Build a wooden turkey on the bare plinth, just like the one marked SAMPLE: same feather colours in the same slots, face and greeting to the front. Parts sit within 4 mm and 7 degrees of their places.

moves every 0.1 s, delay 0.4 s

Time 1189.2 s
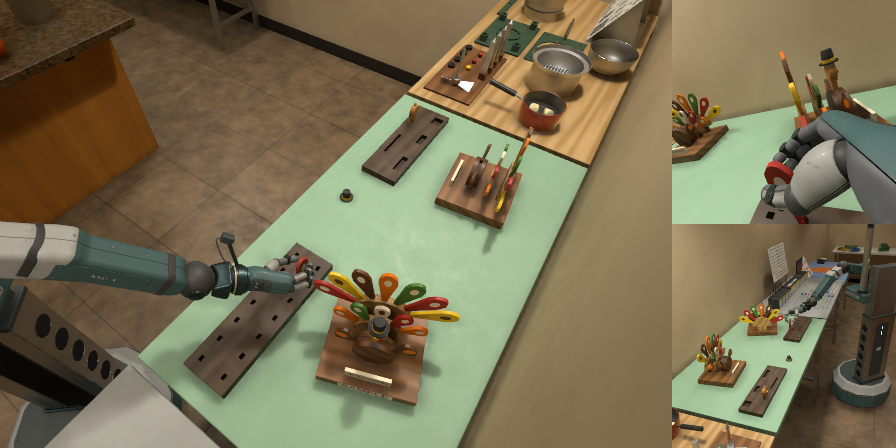C553 R482701372551546573582500442025t515527624i521566625m504567625e363626332

Rt500504500i500496500m500495500
Ri500496500m500495500
Rt500503500i500495500m500495500
Rt500503500i500495500m500495500
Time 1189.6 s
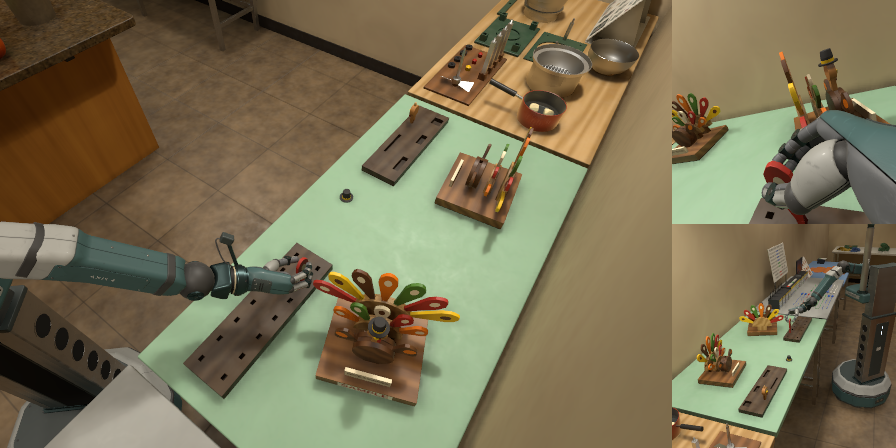C553 R481701372551546572582500442018t515530624i521563625m504563625e363626332

Rt499504500i500495500m500495500
Ri500495500m500495500
Rt500499500i500495500m500500499
Rt501507498i499496498m500497498
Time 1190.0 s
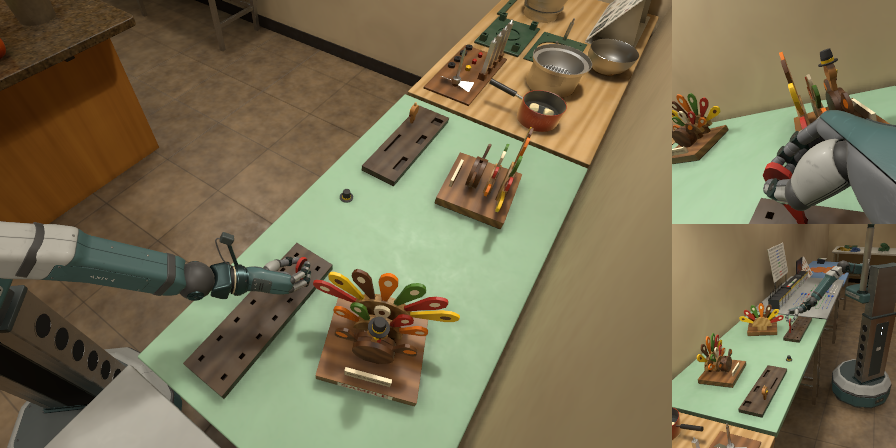C553 R481701372551546572582500442009t516534624i521558625m504557625e363626332

Rt501515495i499493496m500495497
Rt502522492i499490495m500493497
R500496500
R500492500t502519493
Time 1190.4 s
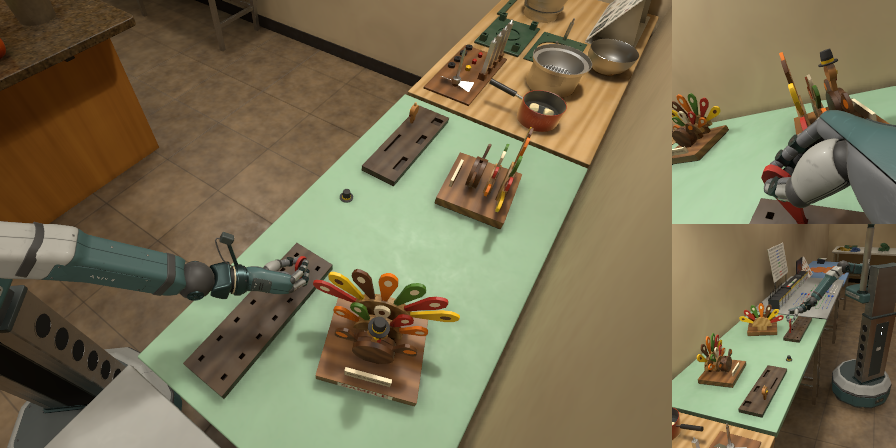C553 R481701372551546572582500442006t515533625i521553626m504555626e363625332

R500487500i499489495
R499483500
R499480500
R499480500
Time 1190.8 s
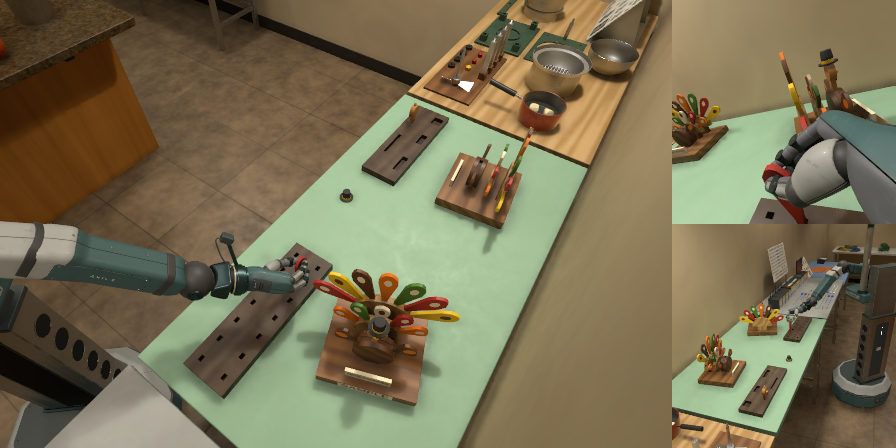C553 R482700372551546572582500442003t515536624i521554625m504554625e362624332

R500486501
hold
hold
hold
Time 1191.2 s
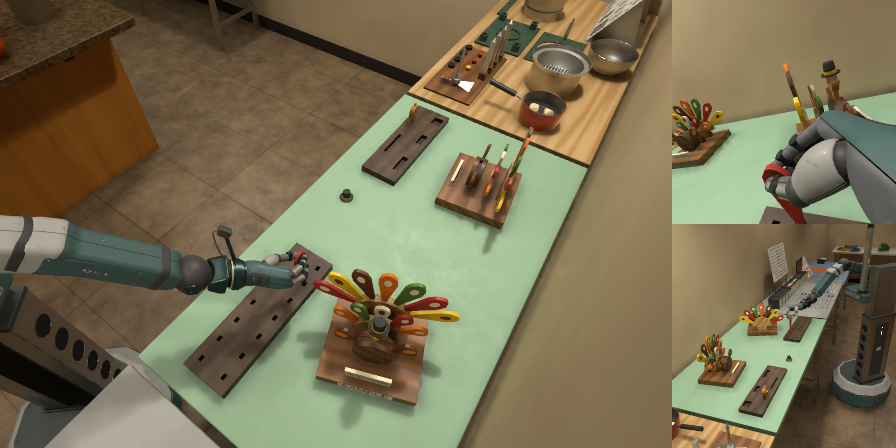C553 R481693372551546572582500442003t515536624i521553625m504554625e361619332

Rt503519493
hold
hold
Rt502519493
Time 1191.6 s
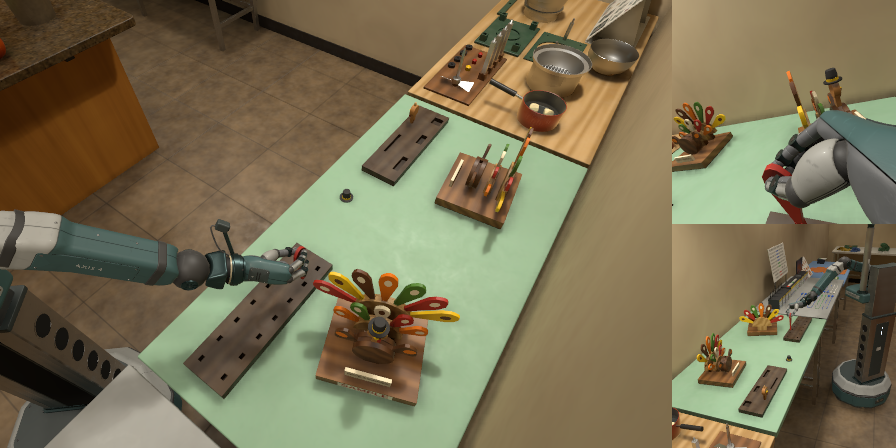C553 R481690372551546573582500442003t515536624i521553625m504554625e360618332

Rt501519493
hold
hold
hold
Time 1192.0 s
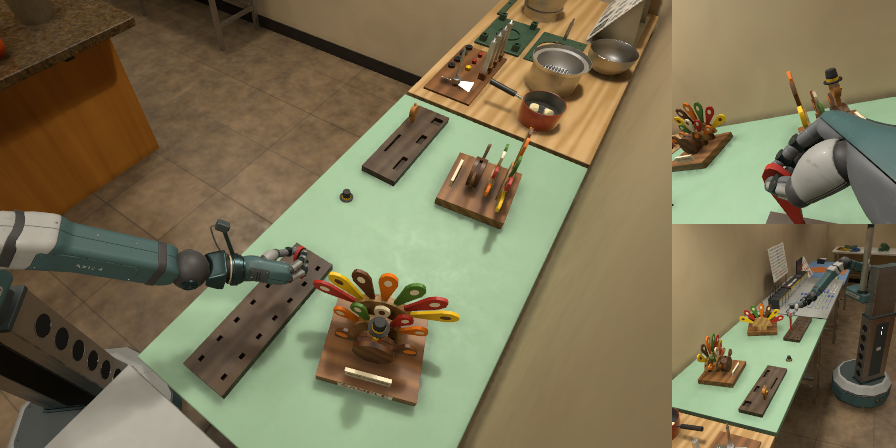C553 R481690372551546573582500442003t516536624i521554625m504554625e360618332

hold
R500489489495500501500
R500479477490499502500
R500476468486499503500
R500479464484498503500
R499481462482497504500
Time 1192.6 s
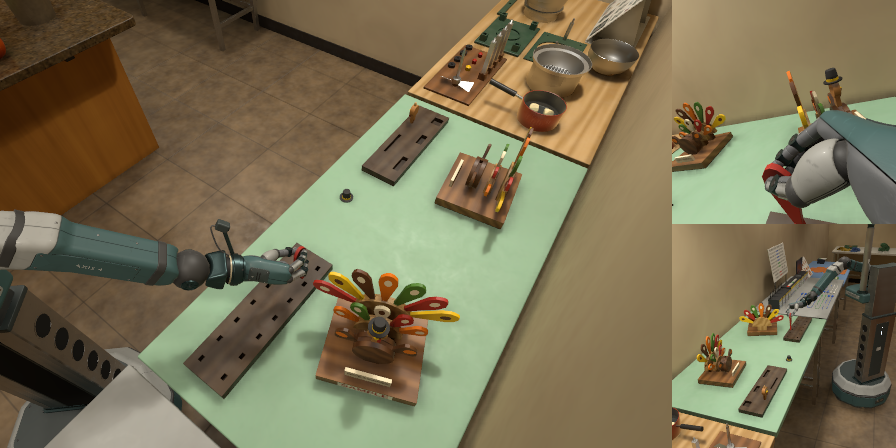C553 R481690372551547572582500443003t516536624i521554625m504554625e360617331

R498481461482496505500
R497481461483496506500
R497481461483496506500
R497481461483495506500
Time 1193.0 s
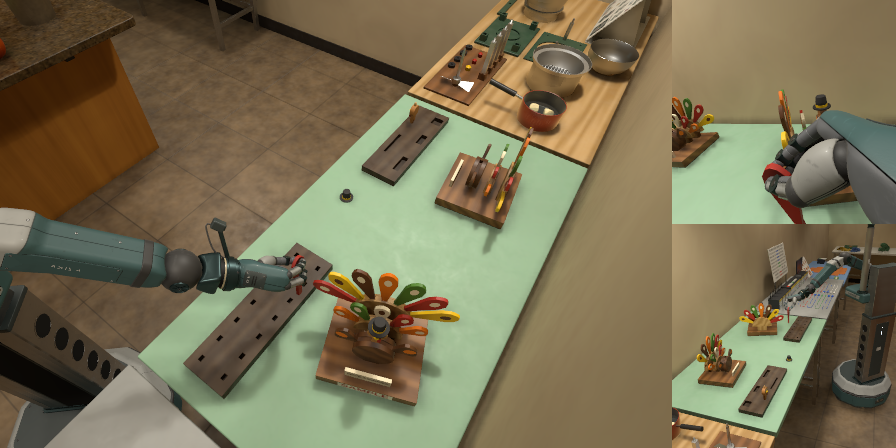C553 R481681358547563561583491445002t516536624i521554625m504554625e357607324

R496482461484494506500
R494482461484494507500
R493483462484493508500
R493483461485493508500
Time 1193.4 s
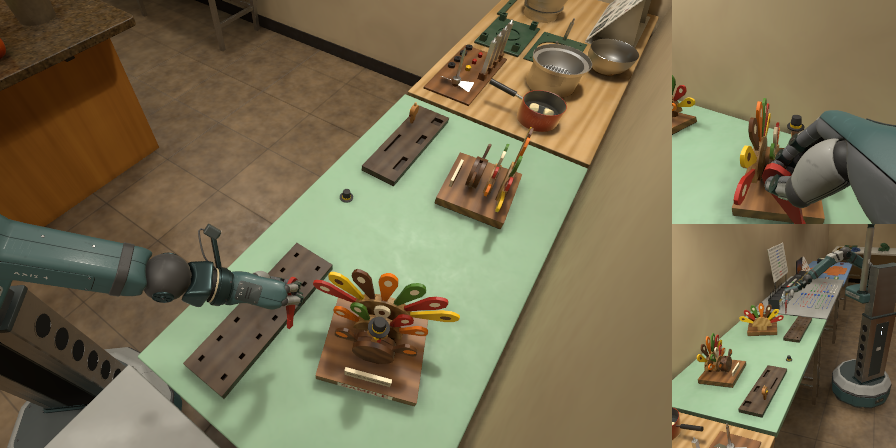C553 R480674340538581545587485454002t516536624i521554625m504554625e353601318

R492483462485492508500
R491482462486492508500
R490482462486491508500
R489483463487491509500
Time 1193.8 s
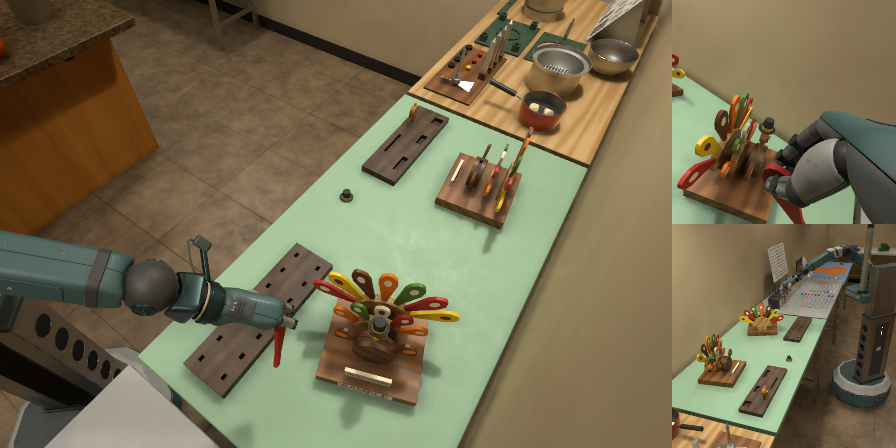C553 R477667323525593528593485466002t516536624i521554625m504554625e351598313

R489484464488491509500
R489486467489491509500
R490488472491492508500
R493492483495495505500
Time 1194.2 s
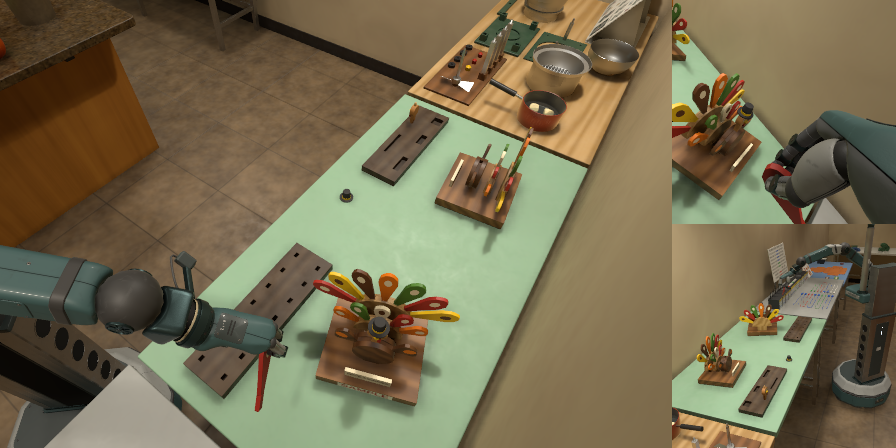C553 R473660307512599510598490481002t516536624i521554625m504554625e350596307

R497497493
hold
hold
hold
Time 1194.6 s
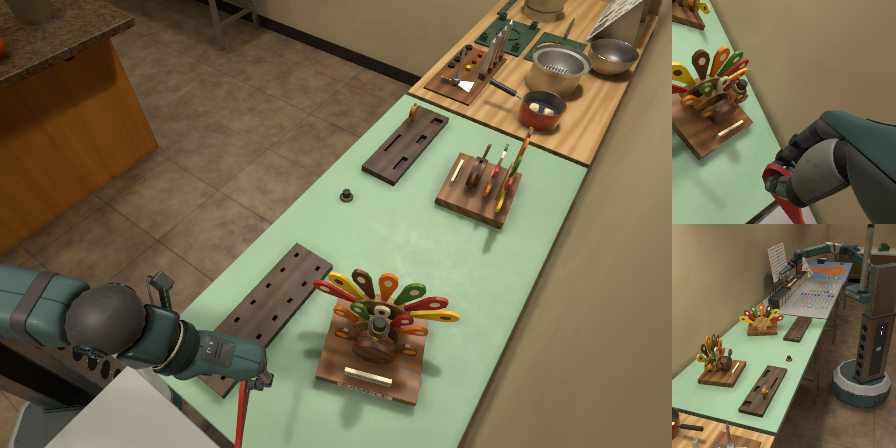C553 R468654293500600496600500494002t516536624i521554625m504554625e351598304

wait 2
R500499499
hold
R500500500
hold
R500500500
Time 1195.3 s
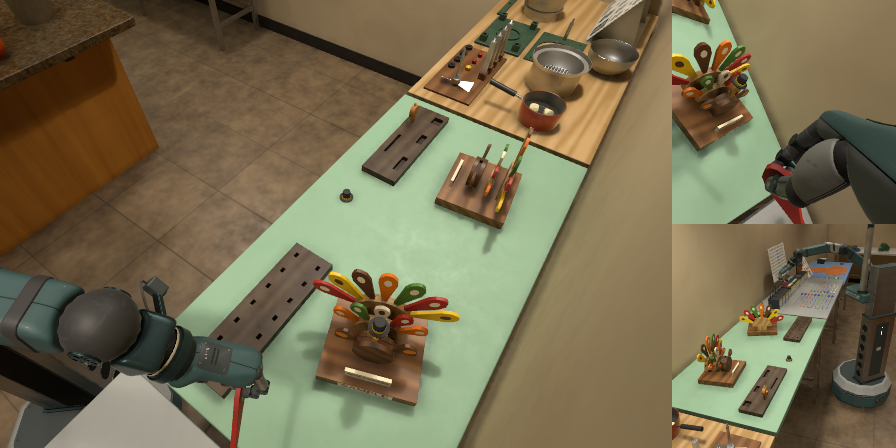C553 R468654293499600495600501495002t516536624i521554625m504554625e351598303

B499500499
B495500494
B488500489
B482500485
B476500484
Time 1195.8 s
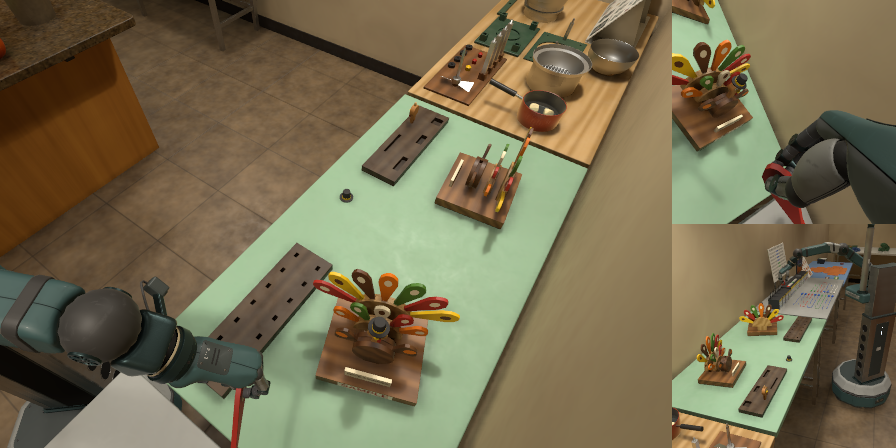C553 R468654292499600495600501494002t516536624i521554625m504554625e351598303

B470500479
R499500499 B463500474
R499499500 B458500469
B453500463
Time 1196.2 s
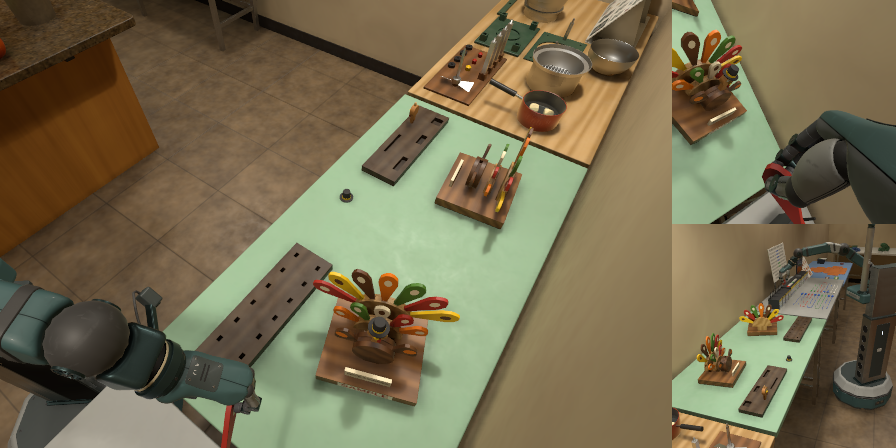C553 R464654287499600495599501488002t516536624i521554625m504554625e349598306

B449501456
R500500499 B444501449
R499500499 B440501445
B437502440
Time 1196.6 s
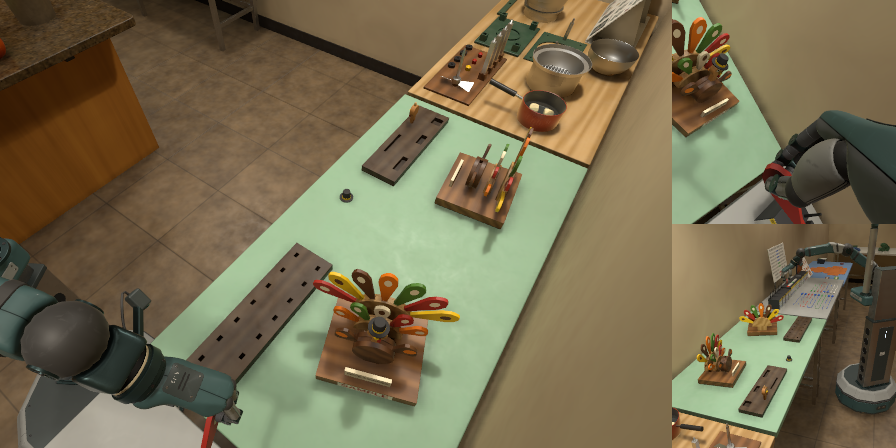C553 R458654284498600496597501477002t516536624i521554625m504554625e345598316

B434502434
R499500499500500500500 B431503432
R500500500 B429503429
B428504427
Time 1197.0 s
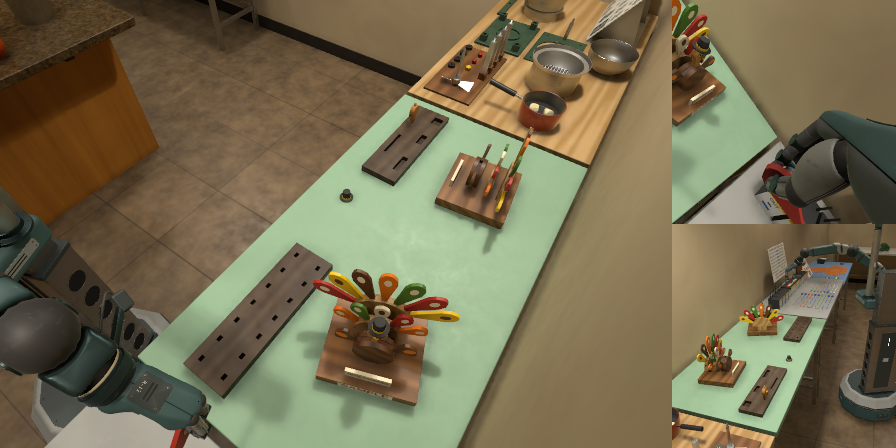C553 R448654281497600496592501460002t516536624i521554625m504554625e342598331

B427504425
B426504425
B426504426
B427505426
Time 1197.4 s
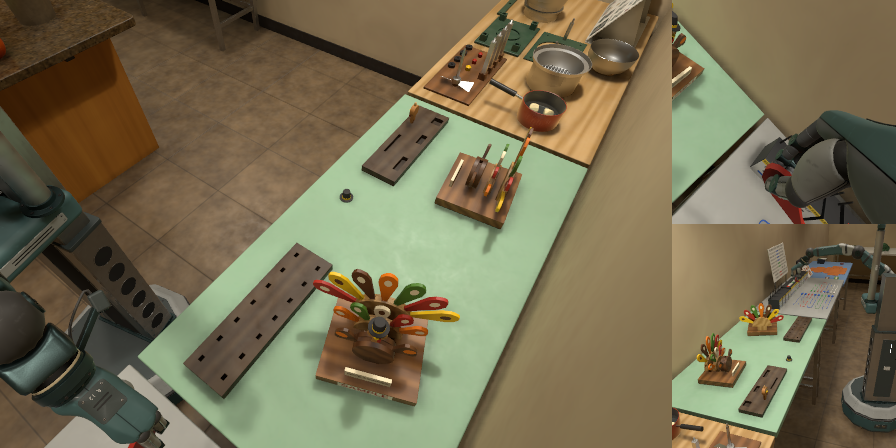C553 R434654278496600496582501442002t516536624i521554625m504554625e342598349

B428505428
B430504431
B433504434
B436504436
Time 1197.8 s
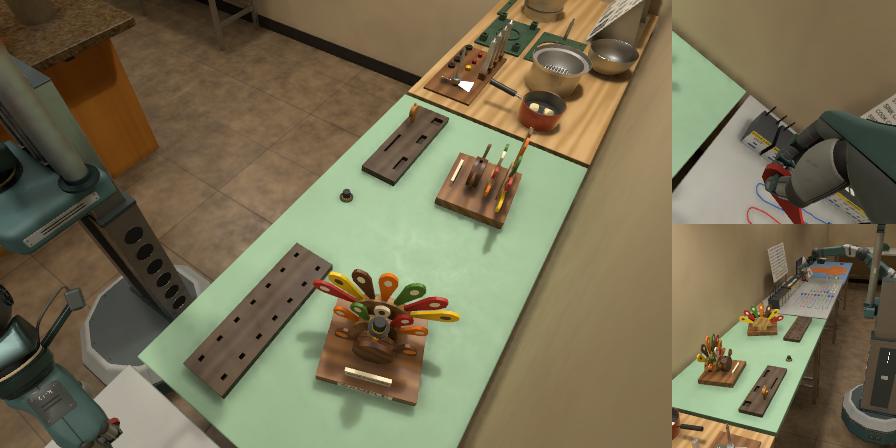C553 R419654277496600497567501426002t516536624i521554625m504554625e345598367

B439504440
B443503444
B447503449
R500500500 B451503453
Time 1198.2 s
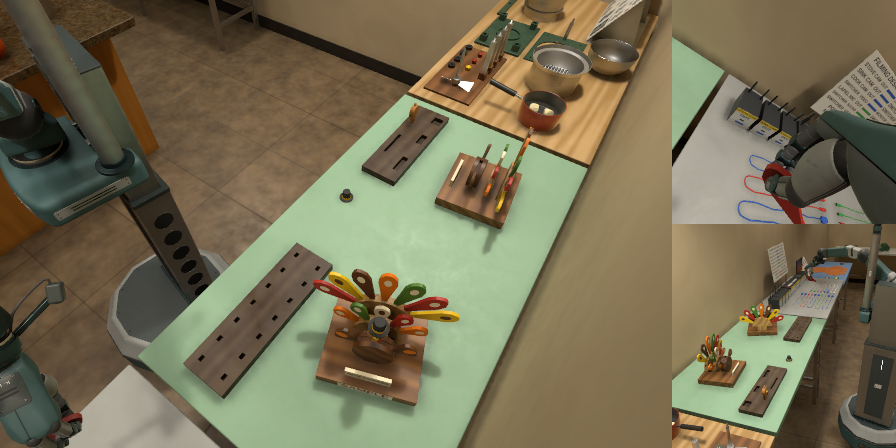C553 R406654280495600498551501414002t516536624i521554625m504554625e351598383

B457502458
R500500499 B463502464
B468502469
R499500500 B474501475
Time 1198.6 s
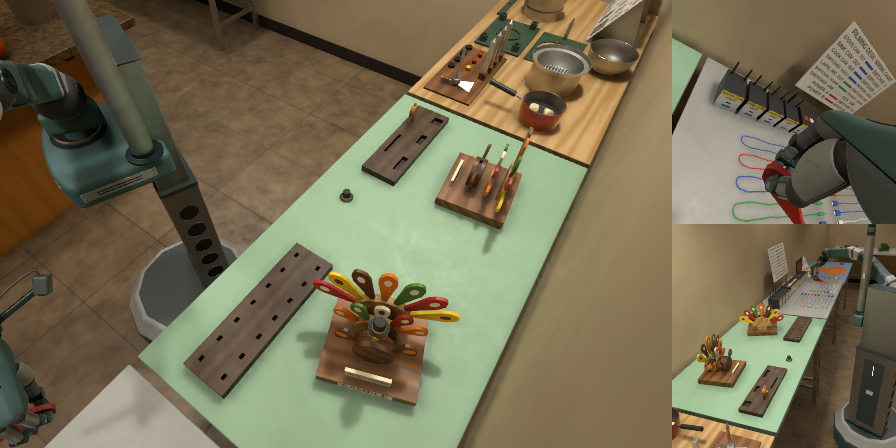C553 R396654284495600499536501407002t516536624i521554625m504554625e358598394

B480501483
R501500500 B487501488
B493501492
B497501498
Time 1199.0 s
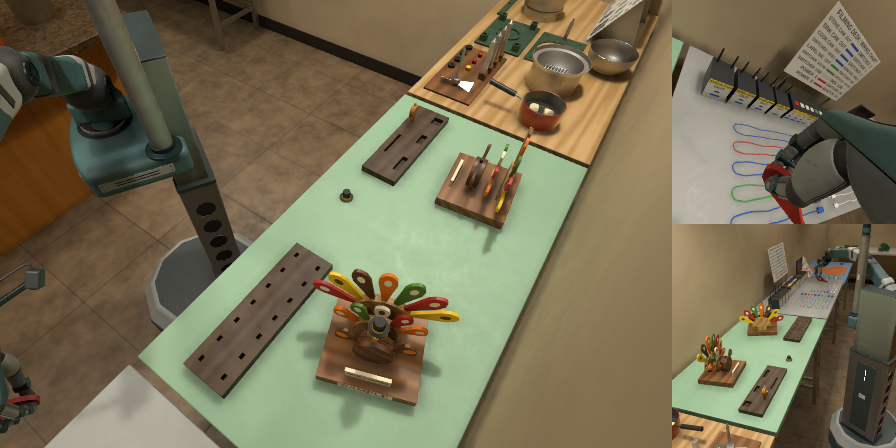C553 R391654287495600500527501404002t516536624i521554625m504554625e364598400

B494501502
B488501507
B481501513
B475500521
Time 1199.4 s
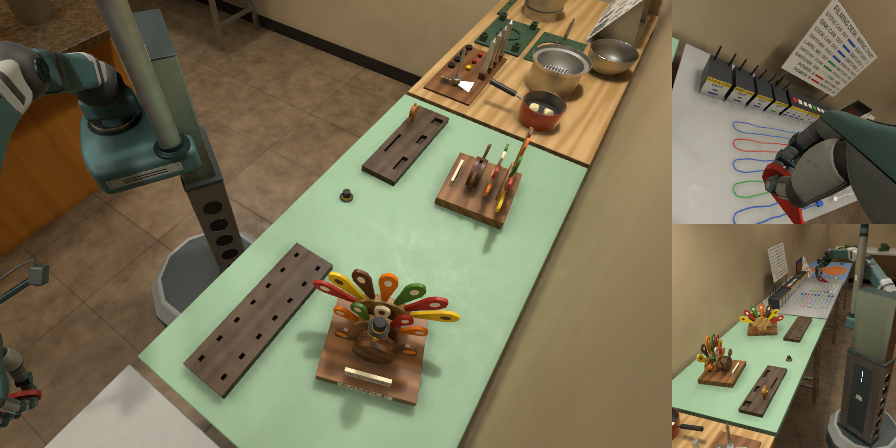C553 R391654288495600500525501403002t516536624i521554625m504554625e366598402

R501499501 B469500528
B463499532
B456499537
B451498540
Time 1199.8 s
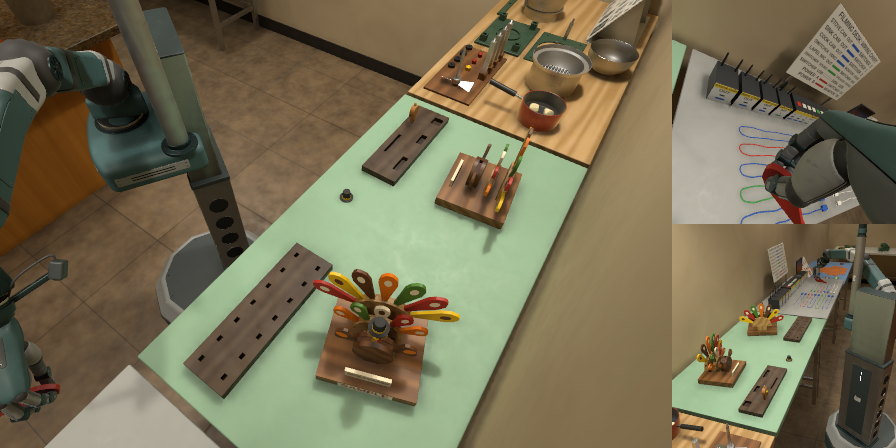C553 R402654291495600500527501404002t516536624i521554625m504554625e374598405

B446498544
R501499501 B442497546
R501499501499500500500 B438497548
B435496549
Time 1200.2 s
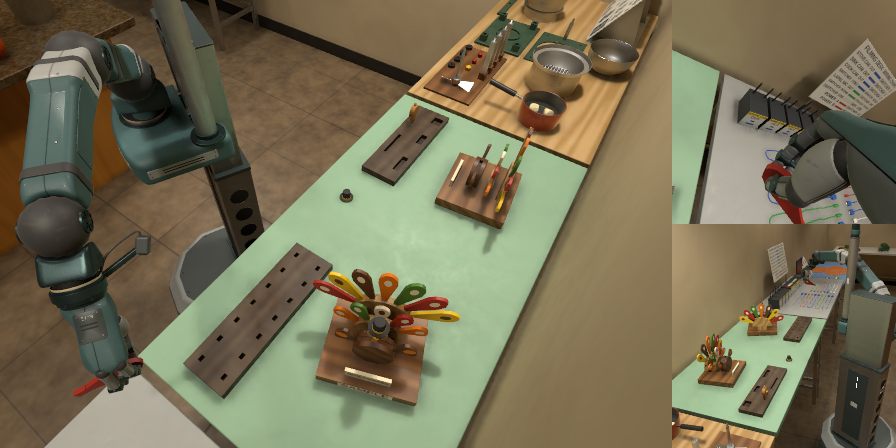C553 R434654303495600499536501407002t516536624i521554625m504554625e397598414

B432496551
B429495552
B428495552
B426495551
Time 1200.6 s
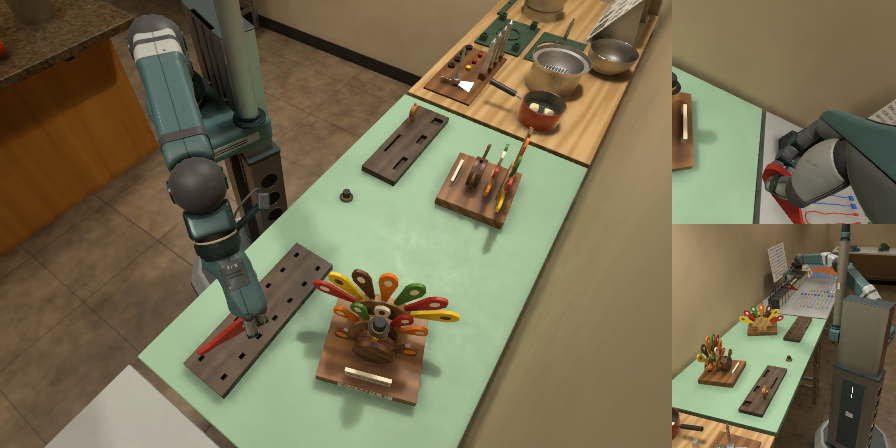C553 R480654325496600498548500412002t516536624i521554625m504554625e428598430

B426495549
B426495549
B426495549
B428496547
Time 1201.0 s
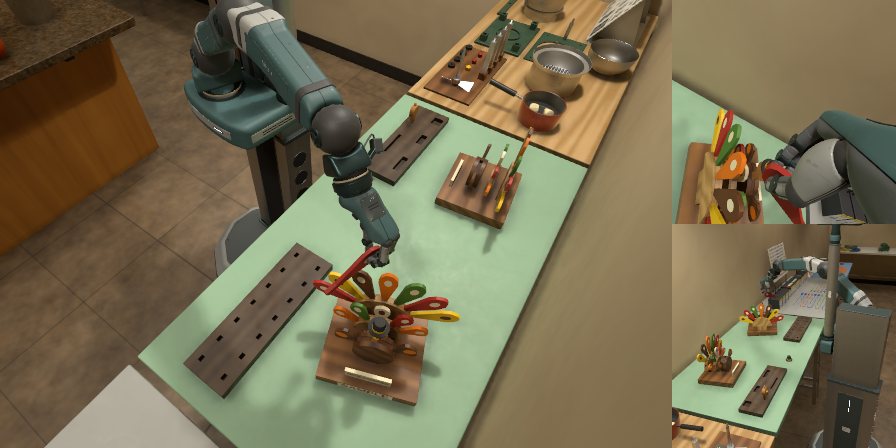C553 R531654360496600497561500421002t516536624i521554625m504554625e462598455

B429496546
B432496545
B435496544
B438497541
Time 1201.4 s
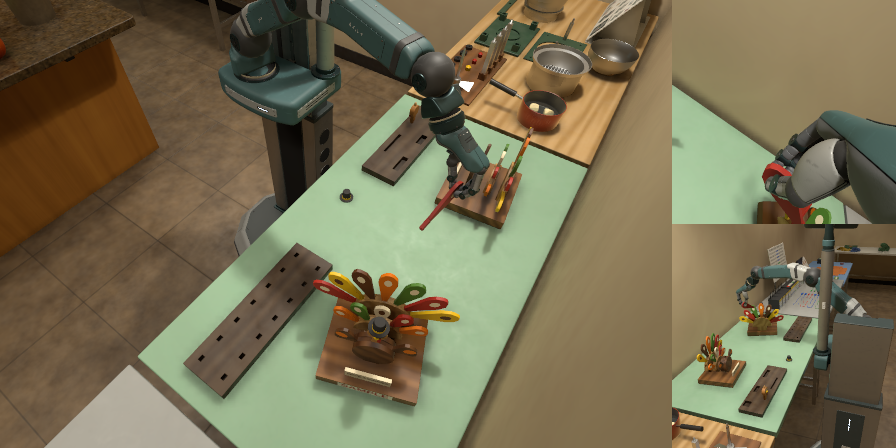C553 R574654401496600497573500431002t516536624i521554625m504554625e492598485

B442497537
R498500499 B447497535
B452498532
B457498527
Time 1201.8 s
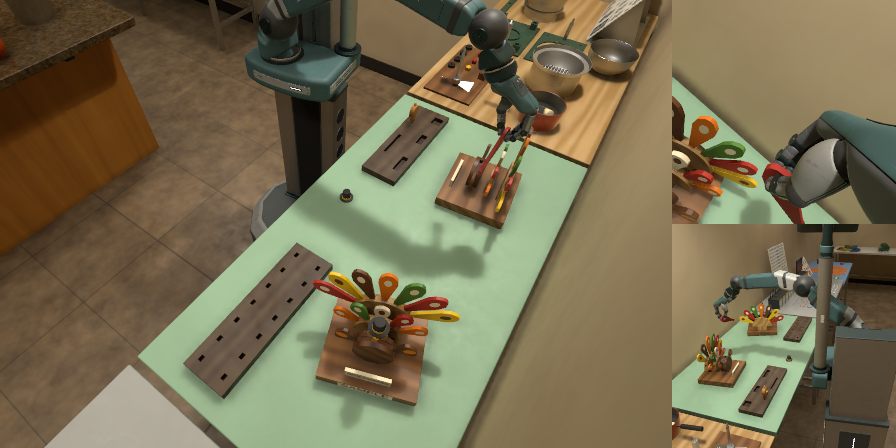C553 R608654444497600496581500442002t516536624i521554625m504554625e514598516

B463498523
B469499519
R499500498 B474499513
B480499509
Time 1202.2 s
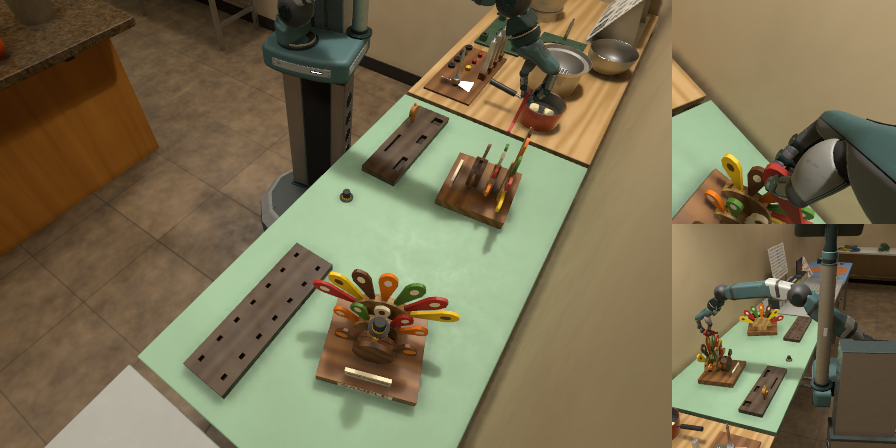C553 R628654479497600496587500451002t516536624i521554625m504554625e528598540

B488499505
B495499502
hold
hold
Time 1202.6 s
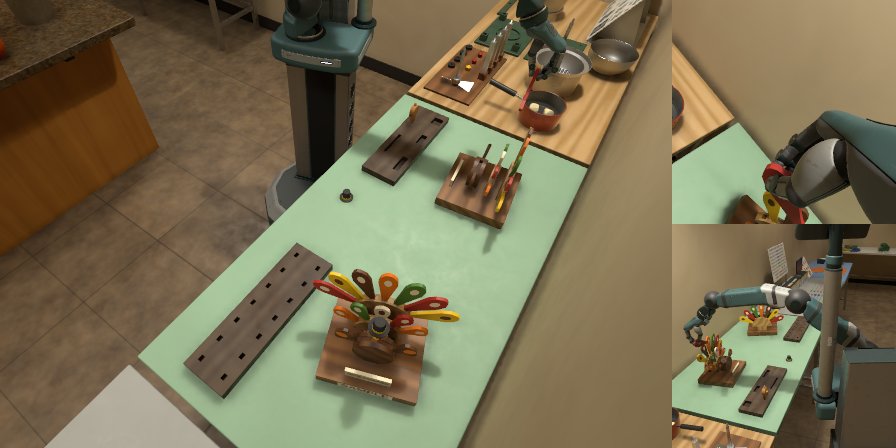C553 R638654498498600495590500456002t516536624i521554625m504554625e535598554

hold
hold
hold
hold
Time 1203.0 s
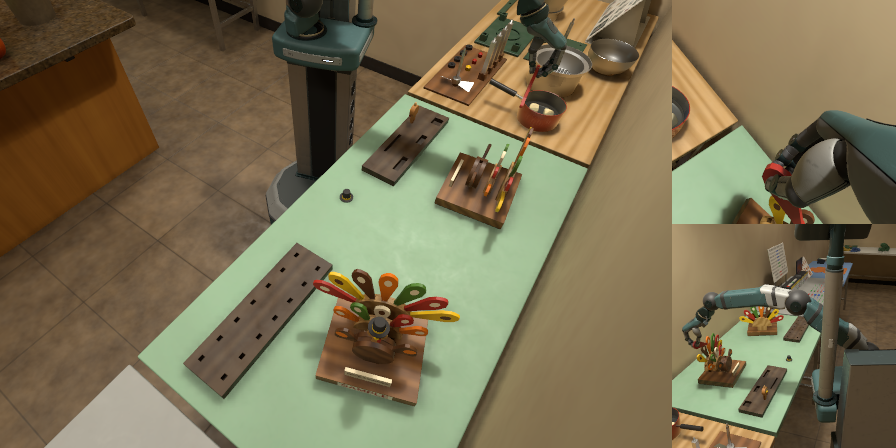C553 R638654499498600496590500455002t516536624i521554625m504554625e535598555

hold
R510513505501500500500 B500500500
R520527511501499499500
R527538514502499499500
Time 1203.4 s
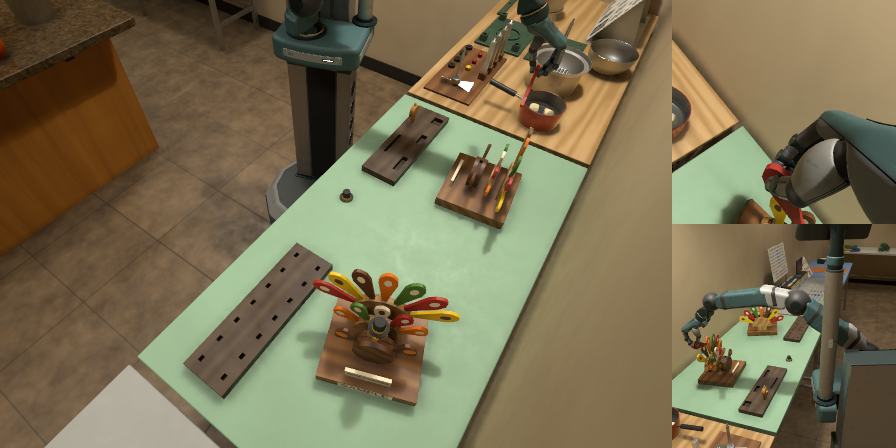C553 R638654500498600496590500456002t516536624i521554625m504554625e535598556

R528541513502499499500
R524545508
R519547500
R507544486499500499500
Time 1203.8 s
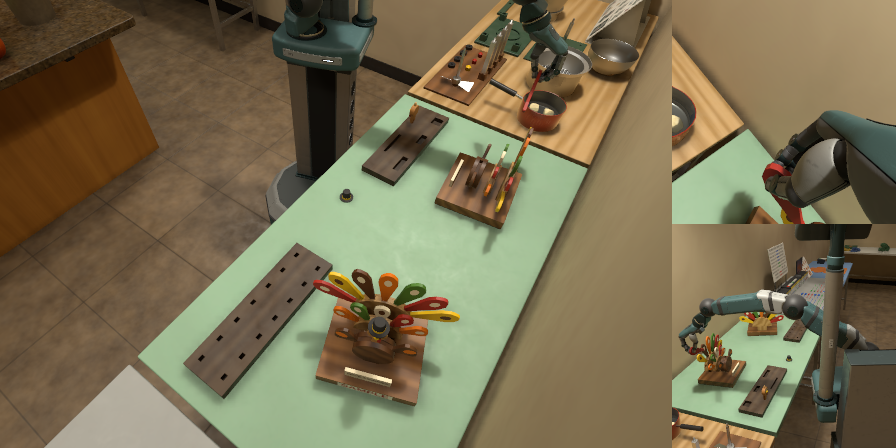C553 R646664503498600497590500457002t516536624i521554625m504554625e541605555

R495537473498501500500
R487527467497501500500
R484521469497501500500
R485515474498501501500
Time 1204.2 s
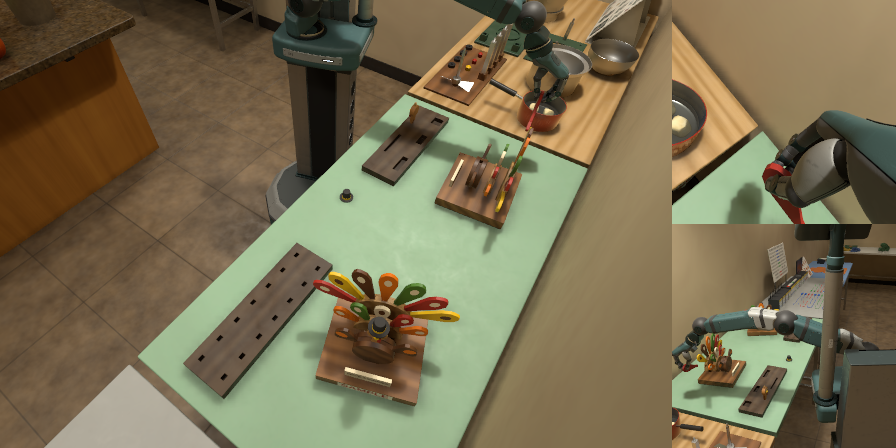C553 R653683503498600498590501457002t516536624i521554625m504554625e548621553

R487511479498501501500
R492505487
hold
hold
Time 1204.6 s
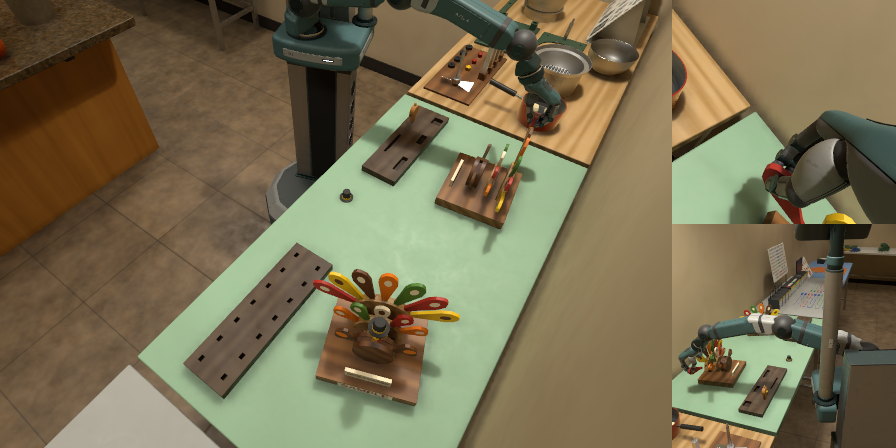C553 R647693490497600495590500456002t516536624i521554625m504554625e546626547

hold
R499500499
R499500499
R498500498
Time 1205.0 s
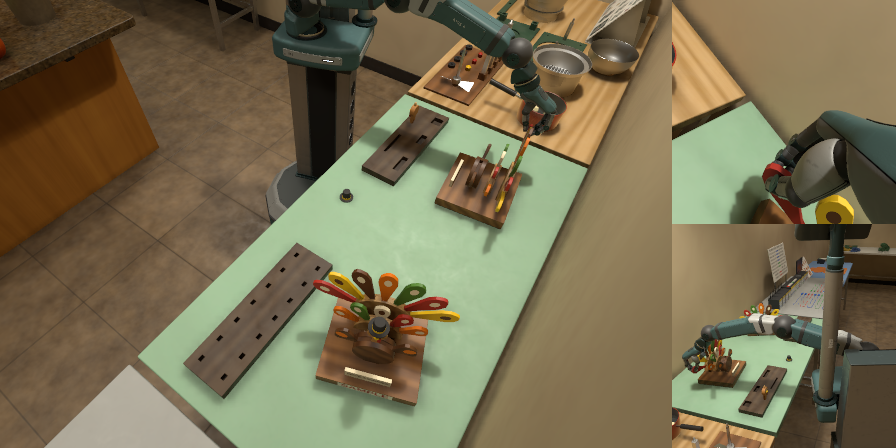C553 R646695487497600493589500455002t516536624i521554625m504554625e546626546

R498500498
R498501497
R498501497499500500500
R498501497
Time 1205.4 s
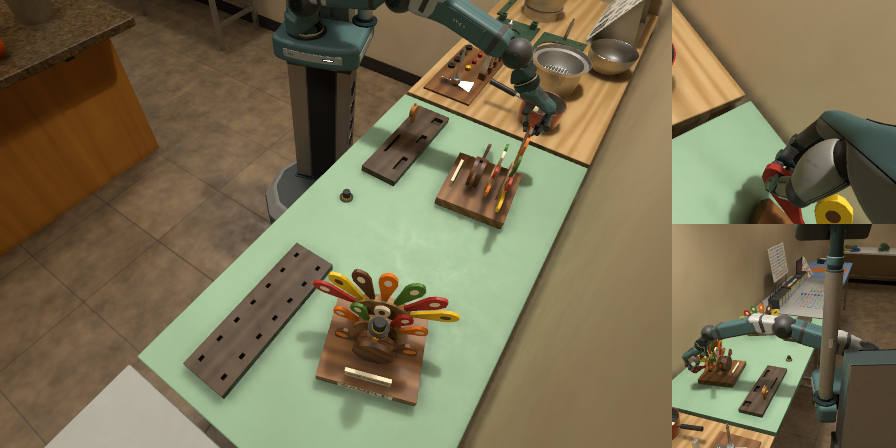C553 R645695486497600493589500455002t516536624i521554625m504554625e546626546

R498501497
R498502497
R498502497
R498502496
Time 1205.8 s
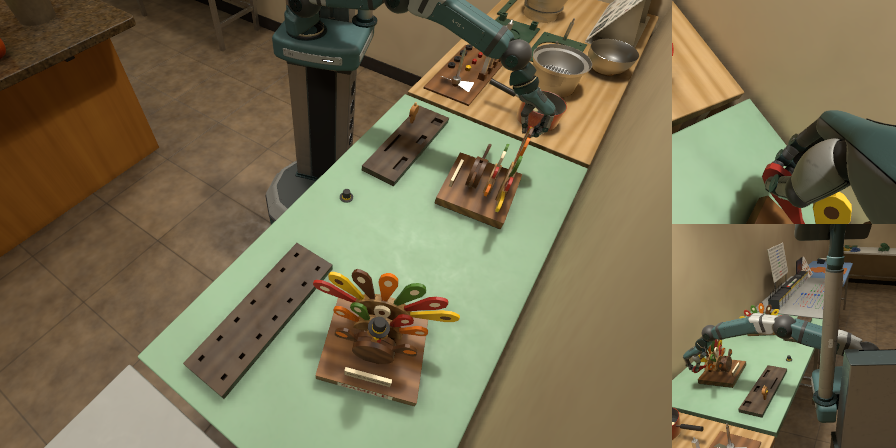C553 R644695485497600493589499455002t516536624i521554625m504554625e545626545

R498502496
R498502496500500500500
R498502496
R497503496500500500500
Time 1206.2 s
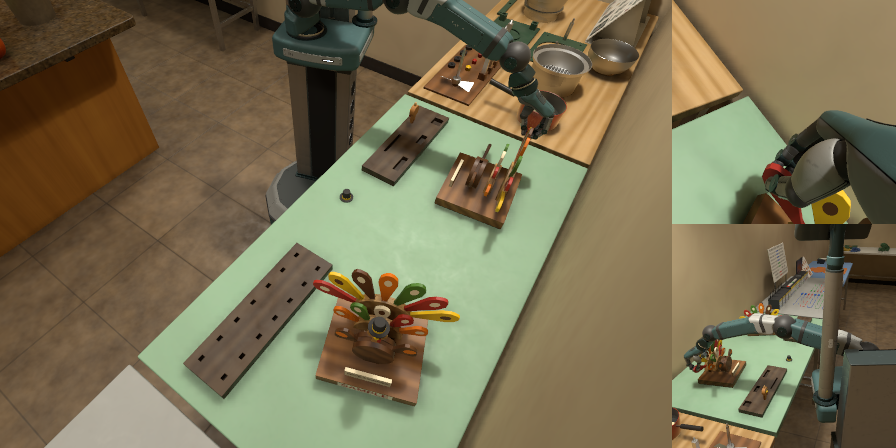C553 R644696484497600492589499455002t516536624i521554625m504554625e545627545

R497503496
R497502496500500500500
R498502496
R498502496
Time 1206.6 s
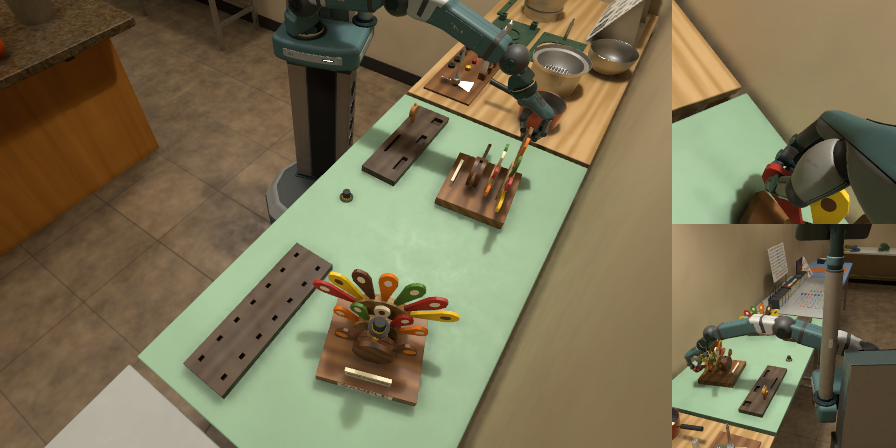C553 R643697482497600492589499455002t516536624i521554625m504554625e545628544

R498501497500500500500
hold
hold
hold
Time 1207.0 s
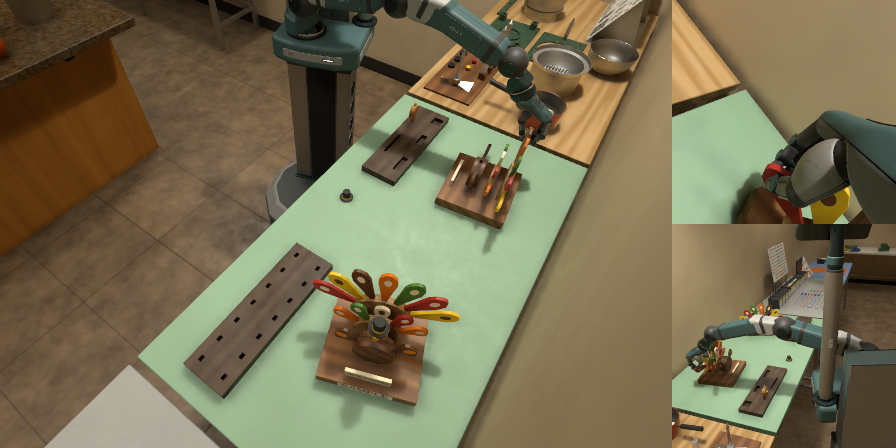C553 R642699480496600492589500454002t516536624i521554625m504554625e545629543

Rt501510497i500494498m500497499
Rt499500500i500499500m500499500
Rt500498500i500502500m500502500
Rt500496500i500504500m500504500
Rt500492500i500511500m500512500
Rt500492500i500510500
Rt500496500m500507500
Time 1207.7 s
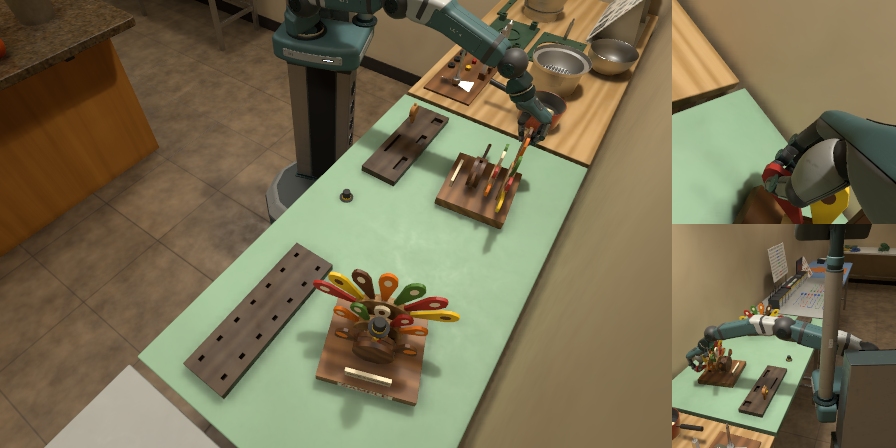C553 R642698480496600492589500454005t516535624i521555625m504554626e545629543

hold
R500491500t500501500
R500475501
R498461504
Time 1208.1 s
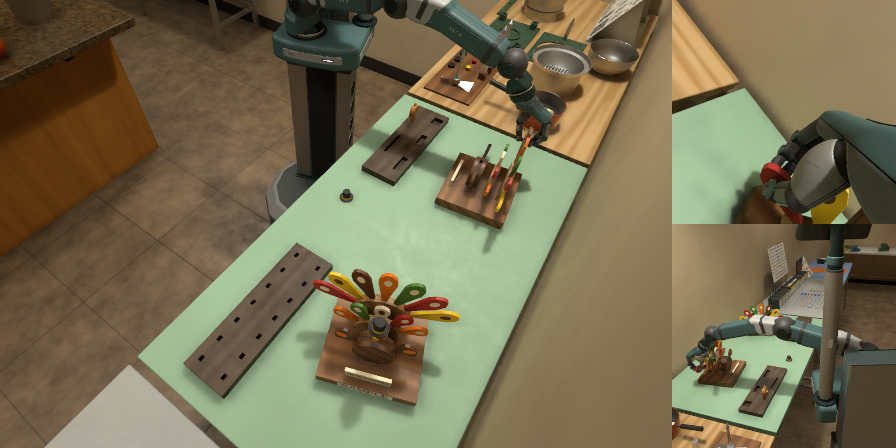C553 R642698480496600492589500454023t515527624i521565625m504565626e545629543

R494454507
R489452510501501499500
R483454514
R476458518501501500500
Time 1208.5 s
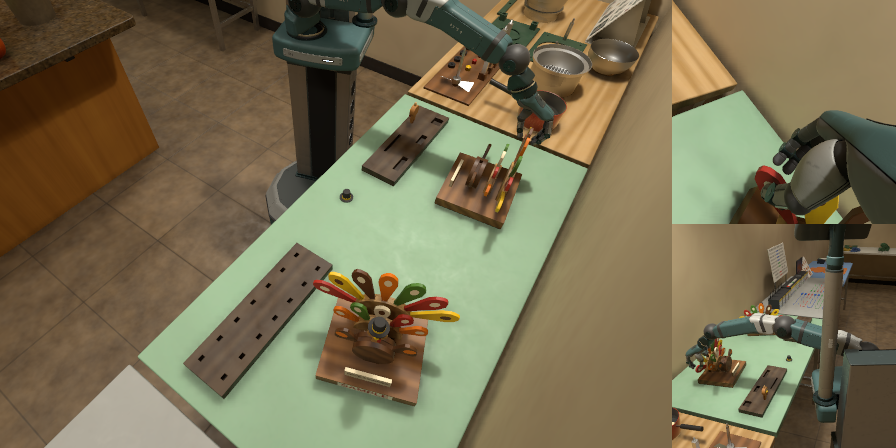C553 R642692480496600492589499454023t515528624i521566625m504566626e544624544

R470464522502501500500
R465471525502502500500
R462477527502502500500
R460484529502502500500
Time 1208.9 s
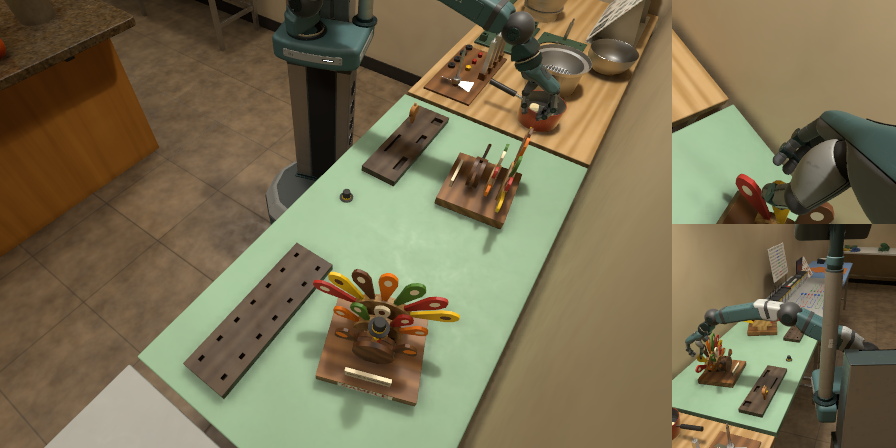C553 R636672485498600492588498453023t515528624i521566625m504566626e536604549

R458491530502502500500
R457499530502502500500
R457505529502502500500
R458511528502502500500
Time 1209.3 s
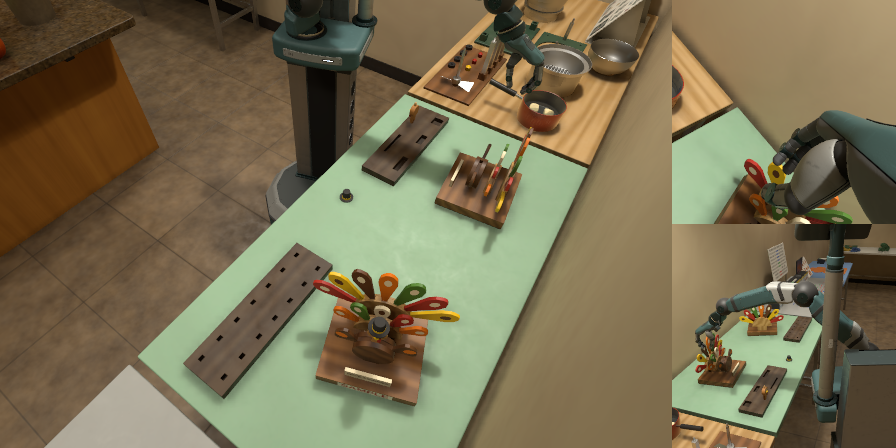C553 R621660496499600494587498451023t515528624i521566625m504566626e522584559

R460516527502502500500
R461521526502502500500
R462525525502502500500
R464529524502502501500
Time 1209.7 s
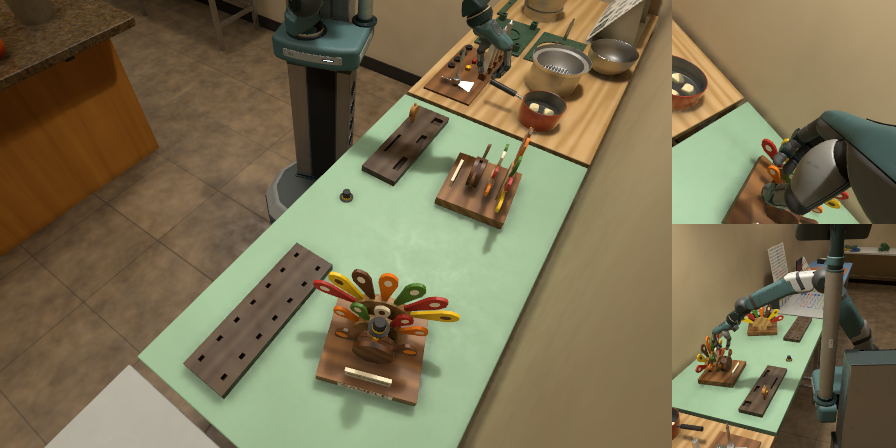C553 R603660509500600496586498448023t515528624i521566625m504566626e508572569

R466532523502502500500
R468534521502502500500
R470536520502502500500
R473535518
